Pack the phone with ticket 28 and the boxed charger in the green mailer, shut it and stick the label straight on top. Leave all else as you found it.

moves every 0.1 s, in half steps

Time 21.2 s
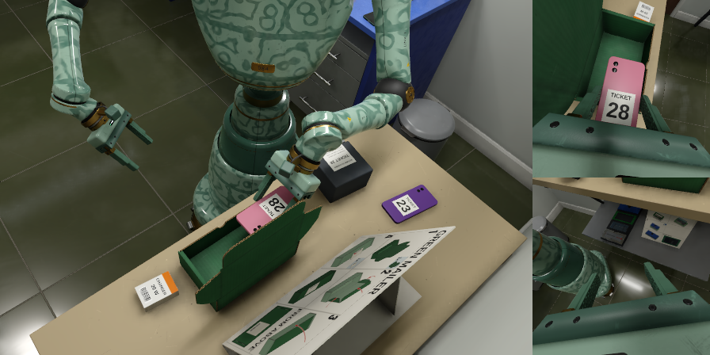C554 R442729423567573483476500403078e392669501 L516717376457582463436500577067e593688448

L439506421498502501500
L453502431498502501500
L469500450498502501500
L485500474
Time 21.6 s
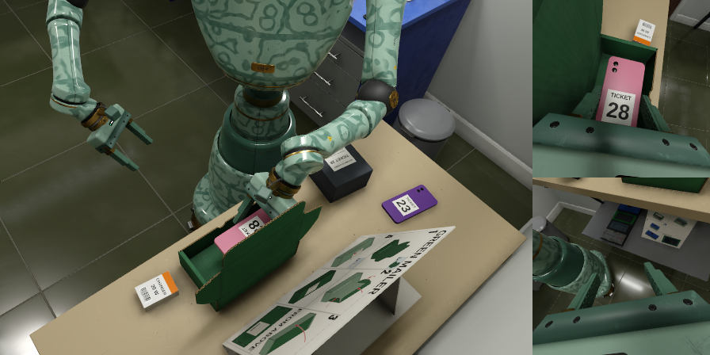C554 R441729423567572483476500403078e392669501 L506718363456582464437500578067e580682437

hold
hold
hold
hold
hold
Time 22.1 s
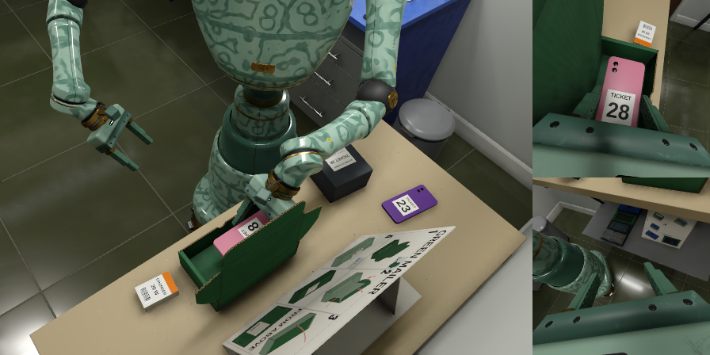C554 R441729423567572483476500403078e392669501 L506718363456582464437500578067e579682437

L494520501
L487542502500498500500
L489558501
L498564501
